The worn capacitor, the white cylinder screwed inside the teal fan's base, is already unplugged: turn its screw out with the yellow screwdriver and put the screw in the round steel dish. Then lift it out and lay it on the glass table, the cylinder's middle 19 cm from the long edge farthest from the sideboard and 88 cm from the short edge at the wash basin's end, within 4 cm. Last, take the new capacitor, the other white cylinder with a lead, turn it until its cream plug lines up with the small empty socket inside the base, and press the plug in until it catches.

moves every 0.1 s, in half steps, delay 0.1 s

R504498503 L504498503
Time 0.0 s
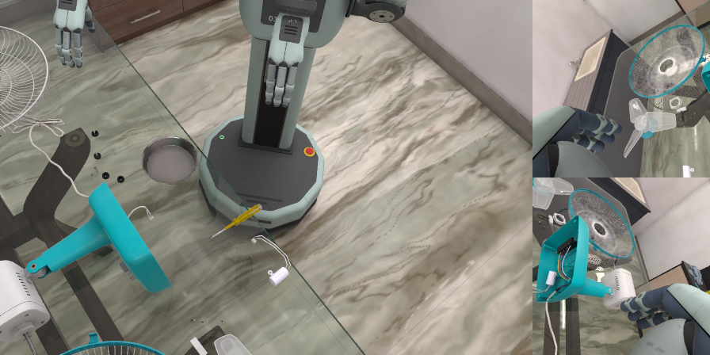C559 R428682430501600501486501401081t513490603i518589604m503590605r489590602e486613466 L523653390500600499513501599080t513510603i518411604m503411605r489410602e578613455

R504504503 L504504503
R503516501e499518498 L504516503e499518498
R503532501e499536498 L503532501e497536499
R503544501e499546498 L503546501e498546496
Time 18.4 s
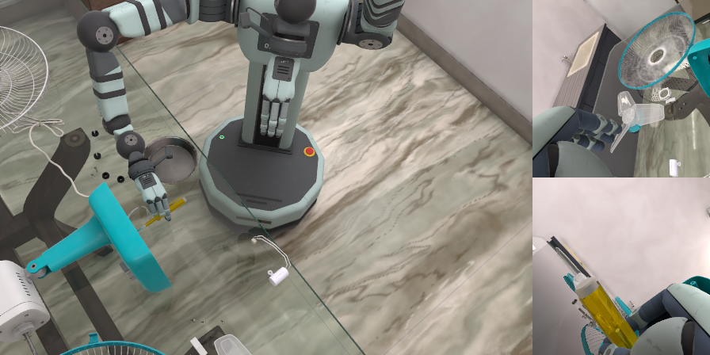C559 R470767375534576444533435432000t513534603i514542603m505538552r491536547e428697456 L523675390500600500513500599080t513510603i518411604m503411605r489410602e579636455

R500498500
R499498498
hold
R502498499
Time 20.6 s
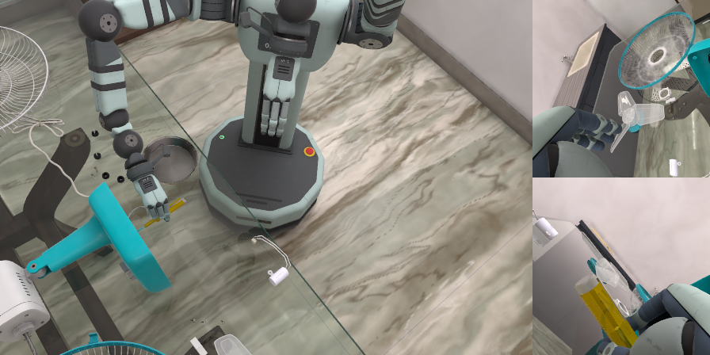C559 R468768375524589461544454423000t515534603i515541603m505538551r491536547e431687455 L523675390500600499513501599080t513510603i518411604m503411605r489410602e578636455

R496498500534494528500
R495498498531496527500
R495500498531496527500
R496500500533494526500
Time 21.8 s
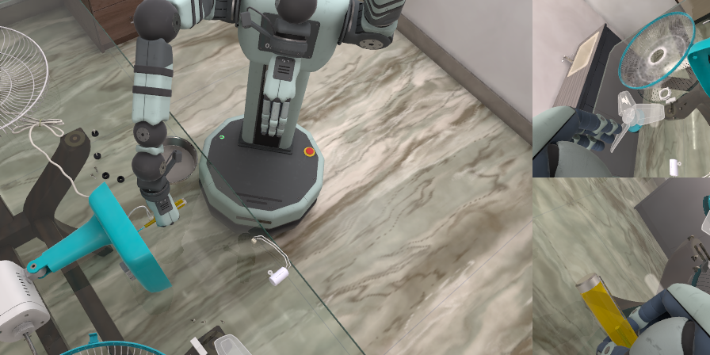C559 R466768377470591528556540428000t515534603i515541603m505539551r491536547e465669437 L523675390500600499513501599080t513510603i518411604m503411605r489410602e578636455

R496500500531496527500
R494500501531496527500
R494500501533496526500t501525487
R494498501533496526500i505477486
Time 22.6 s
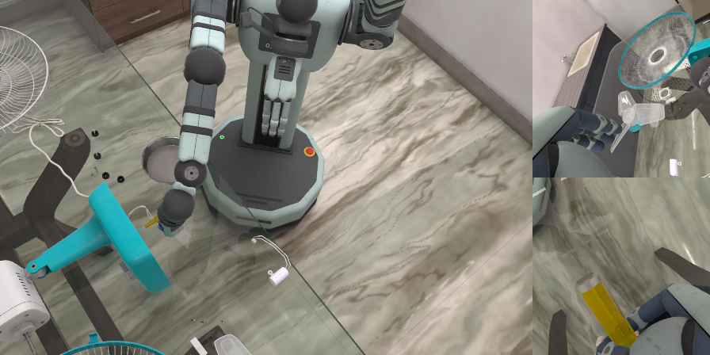C559 R464767378440554559537584461000t515534603i515541603m505539551r491536547e489689426 L523675390500600499513501599080t513510603i518411604m503411605r489410602e578636455

R496500502522496518500
R495500503514498511500
R494496505508500507500
R493498508504500504500t500525487
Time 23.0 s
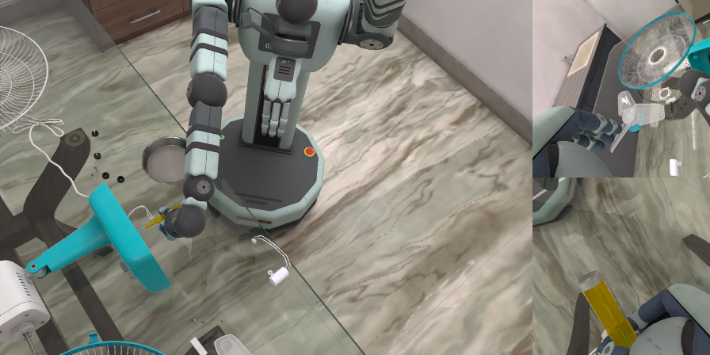C559 R464766378433538564528592474000t515534603i515540603m505539551r491536547e490708426 L523675390500600500513500599080t513510603i518411604m503411605r489410602e578636455

hold
hold
hold
hold
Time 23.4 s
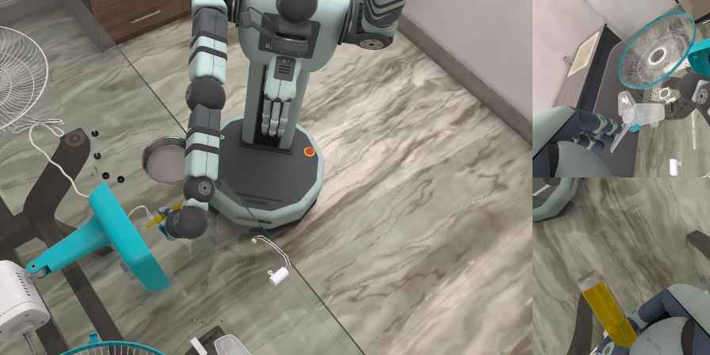C559 R464767378432536564526593475000t515534603i515540603m505539551r491536547e490712426 L523675390500600499513501599080t513510603i518411604m503411605r489410602e578636455

R496496509
R496498509493504490500
R496498506481506480500
R498496505472508476500
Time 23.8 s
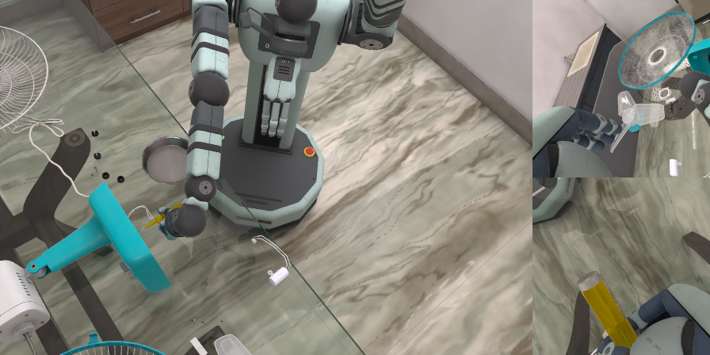C559 R464767378433538563527592473000t514534603i515540603m505539551r491536547e492707426 L523675390500600500513500599080t513510603i518411604m503411605r489410602e578636455

R498498505471506477500i505477485
R497498504469506478500m500499501
R498498501469506478500
R498496501469506478500
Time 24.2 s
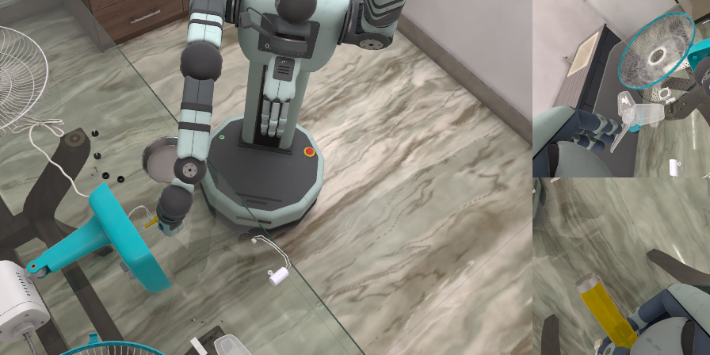C559 R465768378445564554541577451000t513534603i515540603m505539552r491536547e488686427 L523675390500600500513500599080t513510603i518411604m503411605r489410602e578636455

R497498499468506476500
R497498499468506476500
R496498500469506478500
R496498502471506477500t503525487
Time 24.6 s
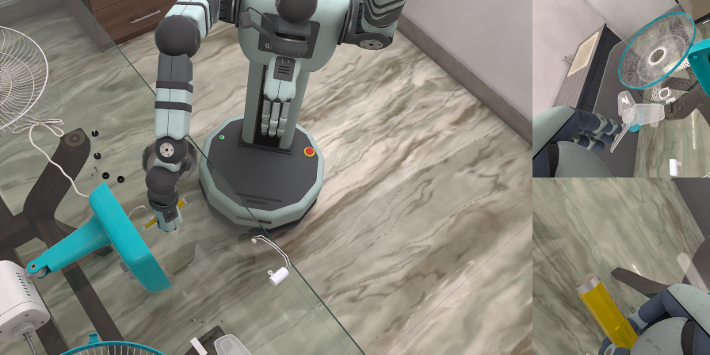C559 R465768378458582539550556434000t512534603i515540603m505539552r491536547e476673432 L523675390500600500513500599080t513510603i518411604m503411605r489410602e579636455

R496498502469506478500
R497498499469506478500
R497498499469506478500
R496498500469506478500
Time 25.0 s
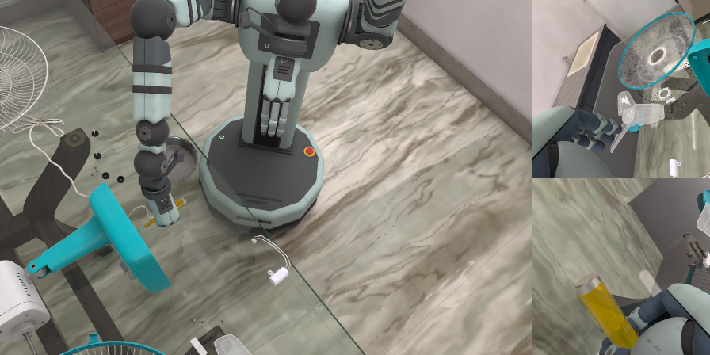C559 R466769377474594520555532423000t512534603i515540603m505539552r491536547e463668438 L523675390500600500513500599080t513510603i518411604m503411605r489410602e578636455

R496498502468506476500t505525487
R496498502468506476500
R496500500469504478500i505478486
R497500499469504478500
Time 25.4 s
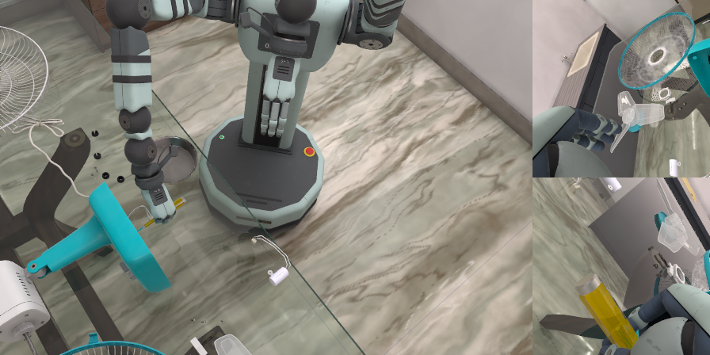C559 R467769376491600499555504416000t512534603i515540603m505539552r491536547e450669445 L523675390500600500513500599080t513510603i518411604m503411605r489410602e578636455

R496500502471504477500t505526487
R496500502471506477500
R496500502469506478500
R498500501469504478500
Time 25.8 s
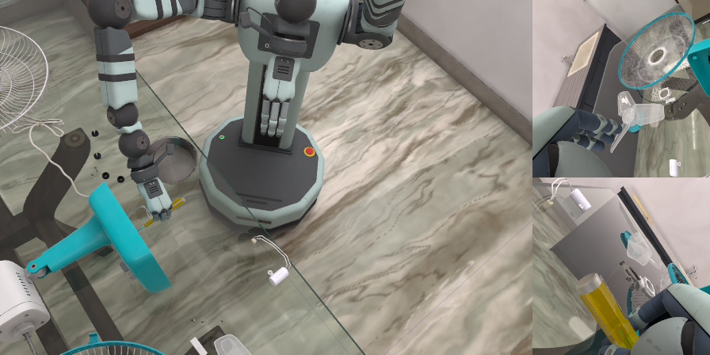C559 R467768376504598480551481416000t512533603i515539603m505539552r491536547e439675451 L523675390500600500513500599080t513510603i518411604m503411605r489410602e578636455

R498502501469504478500
R499502503469504478500
R499500503469504478500
R498500501469504478500
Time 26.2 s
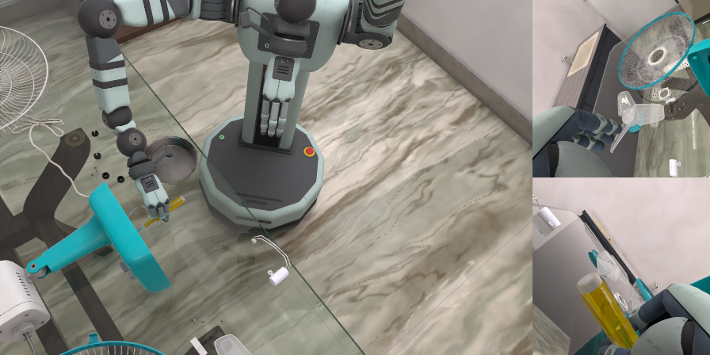C559 R468768375520587455542451424000t512533603i515540603m505539552r491536547e431685455 L523675390500600500513500599080t513510603i518411604m503411605r489410602e578636455

R498500501469504478500
R499500503479504484500t506526486
R499500503490502494500
hold
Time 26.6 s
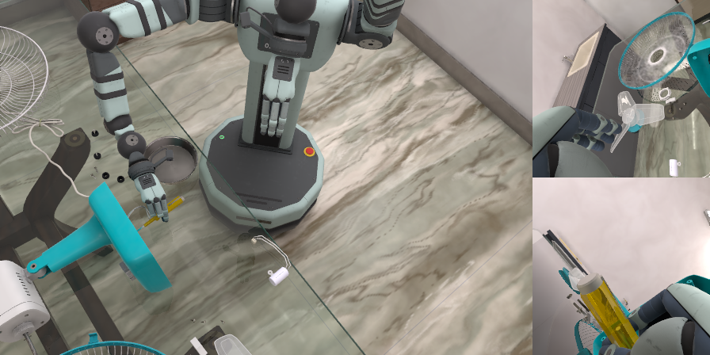C559 R468767374529575440533434433000t512533603i515539603m505539552r491536547e428698457 L523675390500600500513500599080t513510603i518411604m503411605r489410602e579636455

hold
R500500500
R499500498
R499500498504498503500
R498502496516496510500
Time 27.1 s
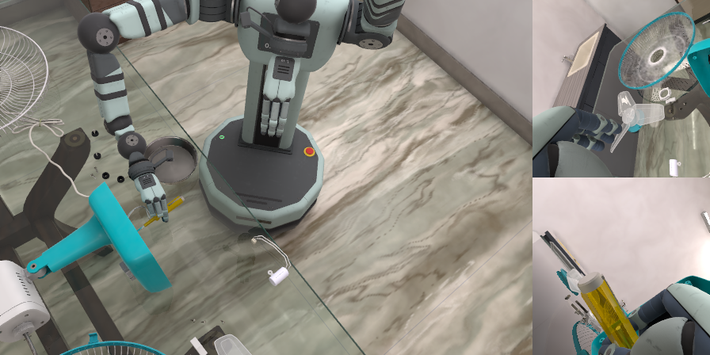C559 R468768374529574440533433433000t513533603i515540603m505539552r491536547e428698457 L523675390500600499513501599080t513510603i518411604m503411605r489410602e579636455

R500502496527496518500
R498500496531496522500
R499500498532496524500
R497502499535496525500
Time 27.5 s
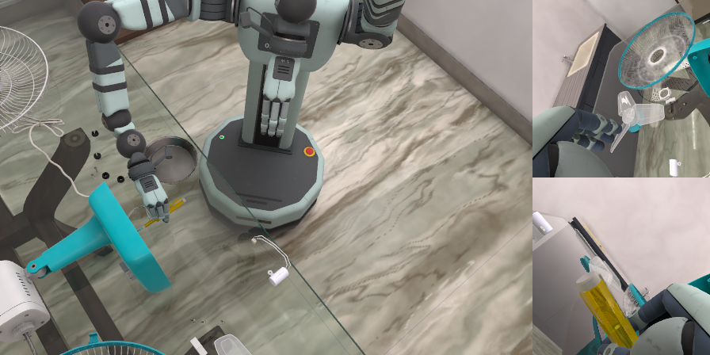C559 R468768374521587455543451424000t514533603i515540603m505539551r491536547e430689455 L523675390500600500513500599080t513510603i518411604m503411605r489410602e578636455

R497502499535496525500
R496500500534496523500t504527486
R496500500534496523500
R495500498535496525500
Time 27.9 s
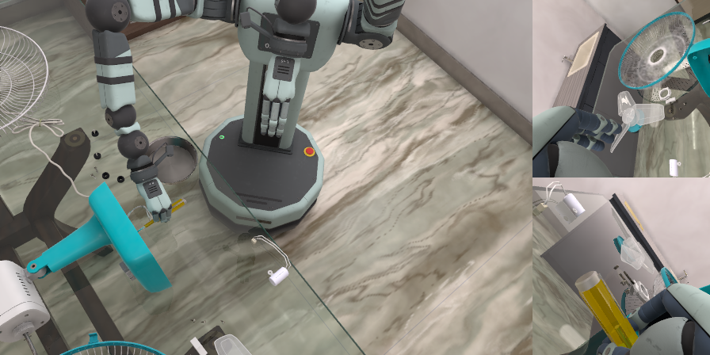C559 R468769375506597478551478417000t514533603i515540603m505539551r491536547e437677451 L523675390500600500513500599080t513510603i518411604m503411605r489410602e578636455

R495500498533496526500
R496500500533496526500i505479486
R496500500534496523500
R496500500534498523500
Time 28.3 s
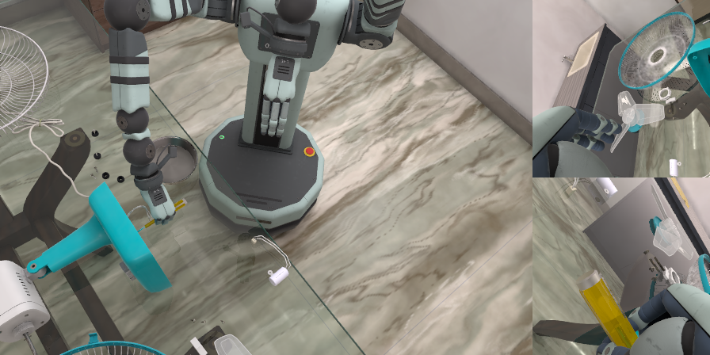C559 R467769376489599500556506417000t514533603i515540603m505539551r491536547e449670445 L523675390500600499513500599080t513510603i518411604m503411605r489410602e578636455

R494502501533498526500
R494502501533496526500i505479487
R494500501535496525500
R493500499535498525500
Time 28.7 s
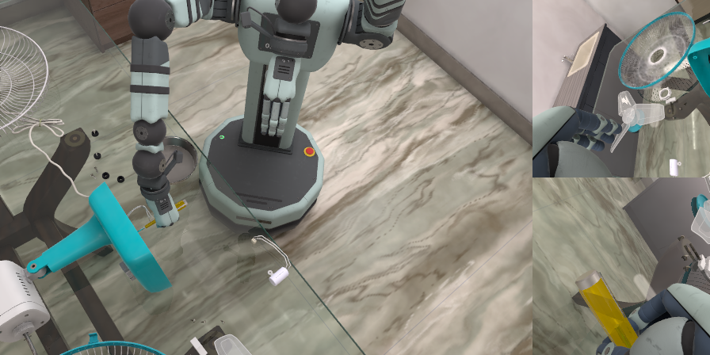C559 R466769376472593522555535424000t515533603i515540603m505539551r491536547e462669438 L523675390500600499513501599080t513510603i518411604m503411605r489410602e578636455

R494500501533498526500
R494500501533498526500
R494498501535498525500t502527486
R494500501534498523500
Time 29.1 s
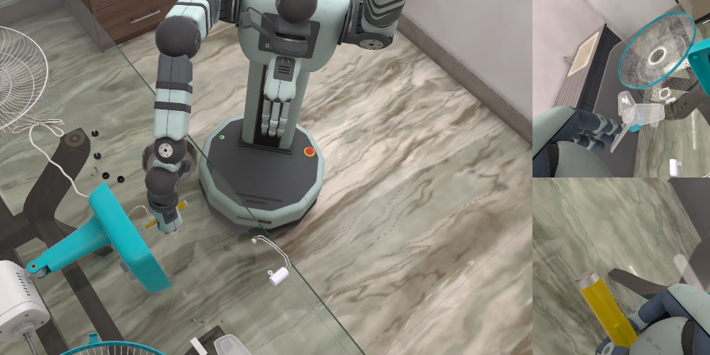C559 R465769377455579542549561437000t515533603i515540603m505539551r491536547e476674432 L523675390500600499513501599080t513510603i518411604m503411605r489410602e578636455

R494500501532498524500
R492500502533496526500
R492498502533496526500
R494498501533498526500
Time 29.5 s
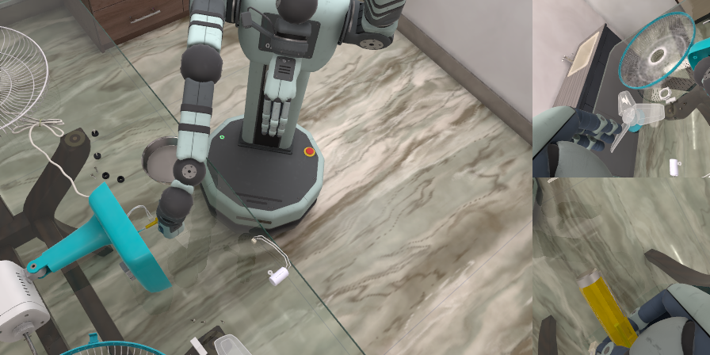C559 R465768377442559556538581455000t515533603i515540603m505539551r491536547e487687427 L523675390500600499513501599080t513510603i518411604m503411605r489410602e578636455

R495498503529498522500
R496498506518498513500t501527486
hold
hold
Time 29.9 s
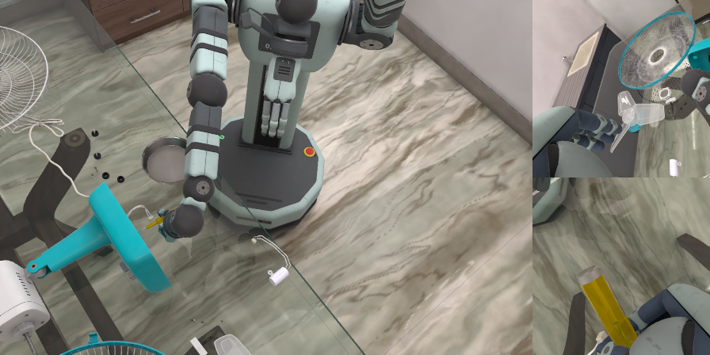C559 R464768377435542563529591470000t516533603i515540603m505539551r491536547e491707426 L523675390500600500513500599080t513510603i518411604m503411605r489410602e578636455

Ri505478486
hold
hold
R497496504496502497500
R497496504483504488500t500527486
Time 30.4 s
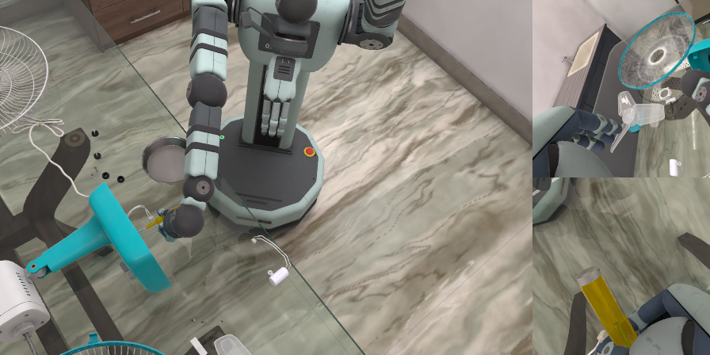C559 R464768377434541563528591470000t515533603i515540603m505539551r491536547e490708426 L523675390500600500513500599080t513510603i518411604m503411605r489410602e578636455

R496494504472506480500
R496494506469506478500
R497496504469506478500
R498496501469506478500
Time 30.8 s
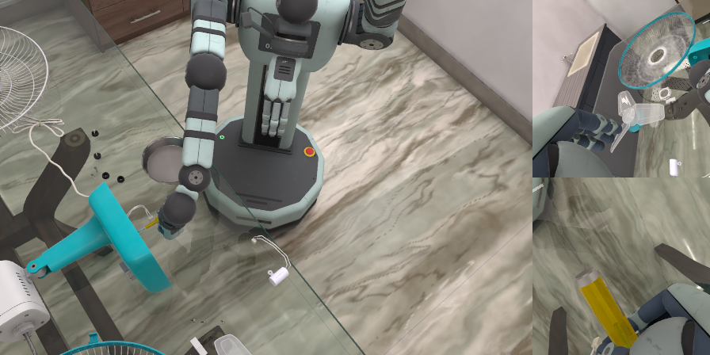C559 R464768377442558557538581455000t514533603i515540603m505539551r491536547e489690426 L523675390500600500513500599080t513510603i518411604m503411605r489410602e578636455

R497496499468506476500
R496496500466506477500
R496496500466506477500
R496496502468506476500
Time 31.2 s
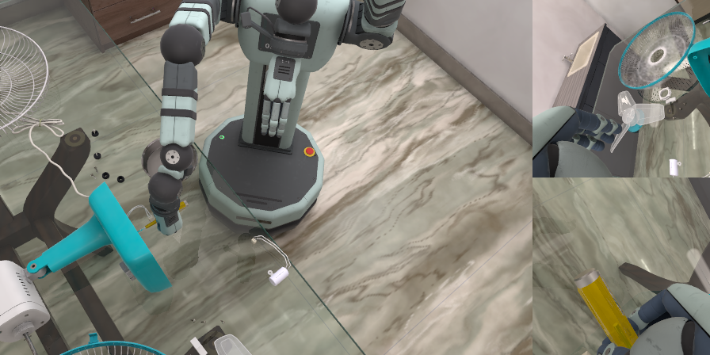C559 R465769377455579542548561437000t513533603i515540603m505539552r491536547e476676431 L523675390500600500513500599080t513510603i518411604m503411605r489410602e579636455

R496496502468506476500
R496496500468506476500
R496496500468506476500
R496496500468506476500t504527486
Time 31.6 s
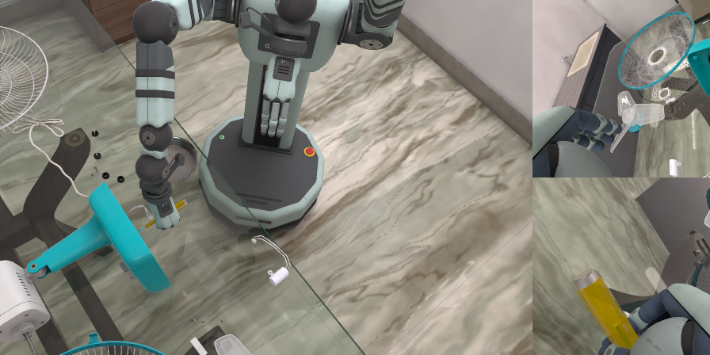C559 R466769376471593524554536424000t512533603i515540603m505539552r491536547e462670438 L523675390500600500513500599080t513510603i518411604m503411605r489410602e578636455

R496498502468504476500
R496498502468504476500
R496498500468506476500
R496498500468506476500
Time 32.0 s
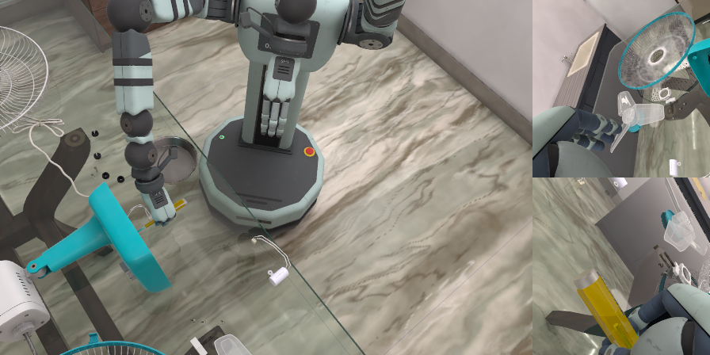C559 R466769376488599502556508418000t512533603i515540603m505539552r491536547e449670445 L523675390500600500513500599080t513510603i518411604m503411605r489410602e578636455

R496498502468506476500
R496500502468504476500
R496500502468504476500
R496500502468504476500t505527486
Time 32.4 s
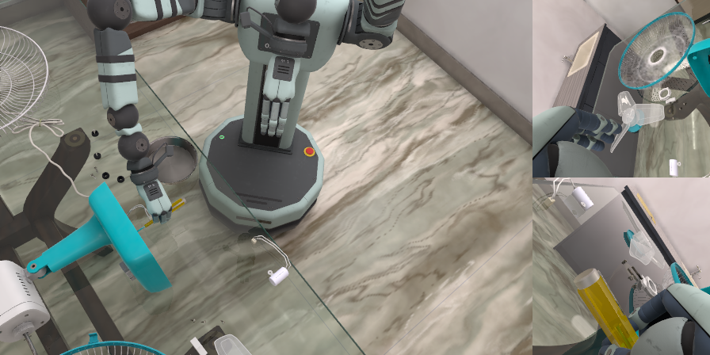C559 R467769375503598481553482417000t512533603i515539603m505539552r491536547e437677451 L523675390500600500513500599080t513510603i518411604m503411605r489410602e578636455

R499500503468506476500
R499500503466506477500
R499500503466504477500
R498498501468504476500
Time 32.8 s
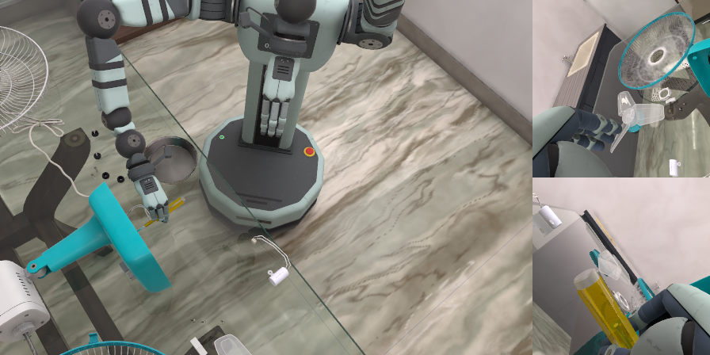C559 R468768374520588456543452424000t512533603i515539603m505539552r491536547e429688456 L523675390500600500513500599080t513510603i518411604m503411605r489410602e578636455

R498498501471504478500i505479487
R500500500483502488500t506527486
R500500500
hold
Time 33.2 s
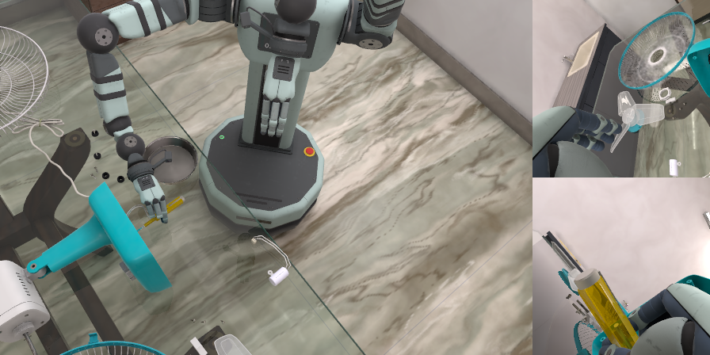C559 R468768374530574440533433434000t512533603i515540603m505539552r491536547e427699457 L523675390500600499513500599080t513510603i518411604m503411605r489410602e579636455

hold
hold
R497500499
R496500497504498503500
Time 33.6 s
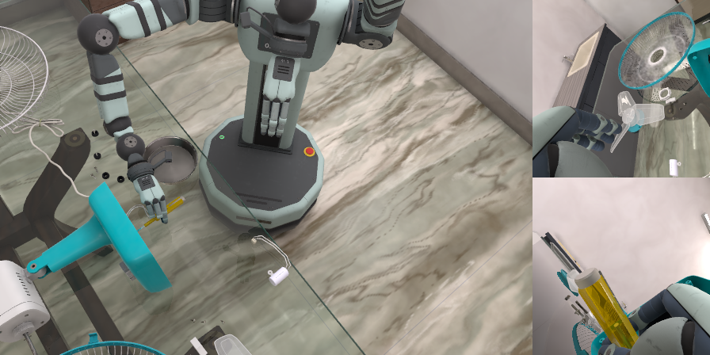C559 R468768373530574440533433434000t513533603i515540603m505539552r491536547e427700457 L523675390500600500513500599080t513510603i518411604m503411605r489410602e578636455

R498500496516498510500
R498500496527498518500
R497500499531496522500
R497500499534496523500
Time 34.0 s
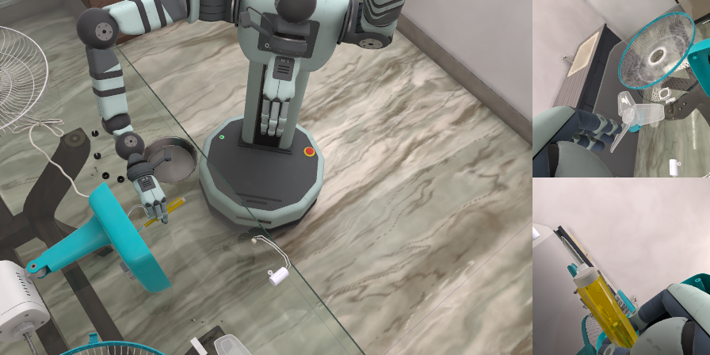C559 R468768373526581448539442428000t513533603i515540603m505539552r491536547e428694457 L523675390500600499513500599080t513510603i518411604m503411605r489410602e578636455

R497500499535496525500
R496500500535496525500
R496500500534496523500
R495500498534496523500
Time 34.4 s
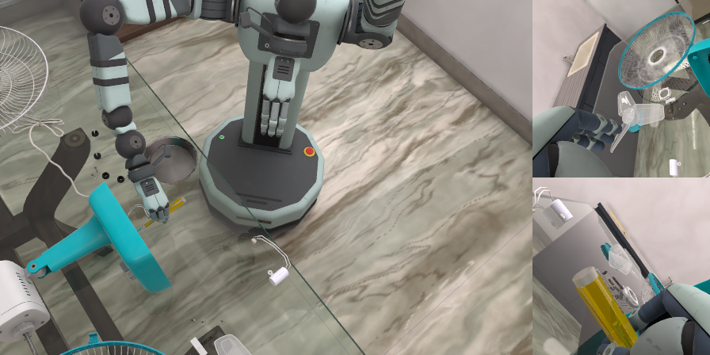C559 R467769374512594469549467419000t514533603i515540603m505538551r491536547e434681453 L523675390500600500513500599080t513510603i518411604m503411605r489410602e578636455

R496502500533496526500
R496500500533496526500t504528485
R496500500535498525500
R495500498535498525500
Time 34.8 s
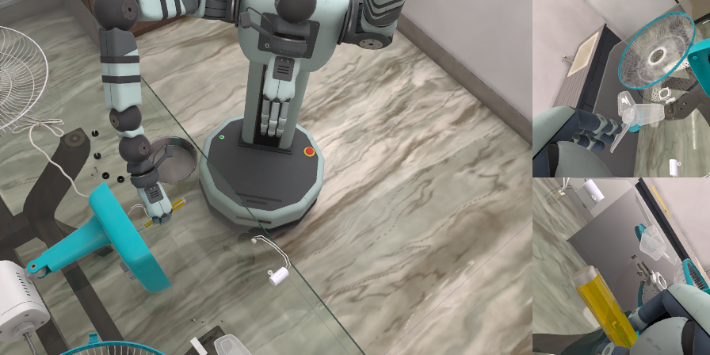C559 R466769375496600491555495417000t515533603i515539603m505539551r491536547e444672447 L523675390500600499513500599080t513510603i518411604m503411605r489410602e578636455

R495500498535498525500
R494500501535496525500
R494500501533496526500t503528485
R492500502533498526500
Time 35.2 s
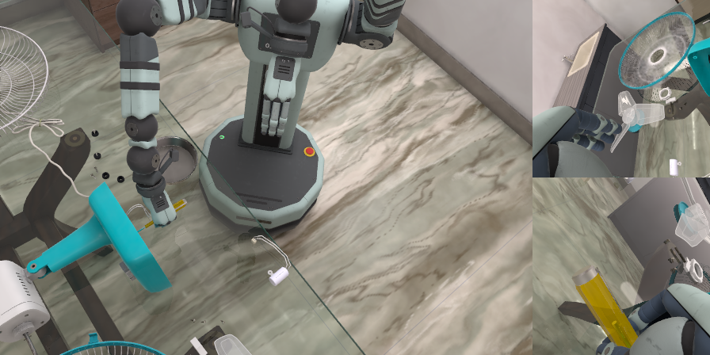C559 R466769375479597514556524421000t515533603i515539603m505539551r491536547e457669440 L523675390500600499513501599080t513510603i518411604m503411605r489410602e578636455

R491500500535498525500
R493498499535498525500
R494498501533498526500t502528485
R494498501533498526500
